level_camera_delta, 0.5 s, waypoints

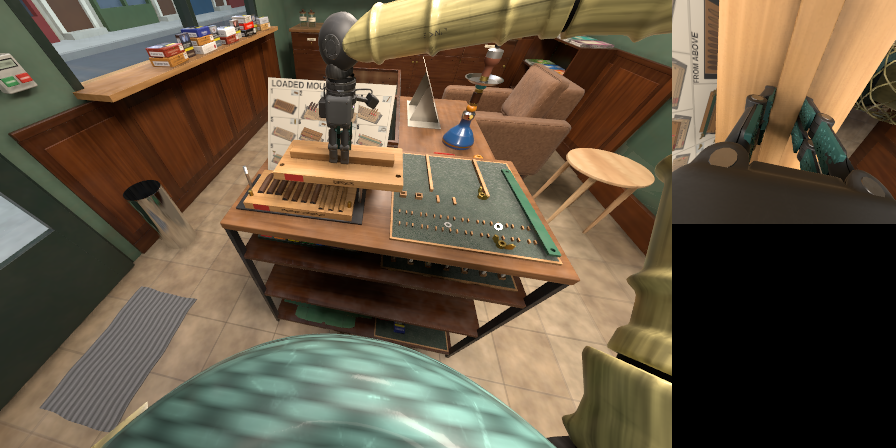R 12 318 542, 1 100 1, -18 1 -98, 32. Camera 493, 0 74 67, 100 0 0

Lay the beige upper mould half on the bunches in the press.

R393527514500502501490
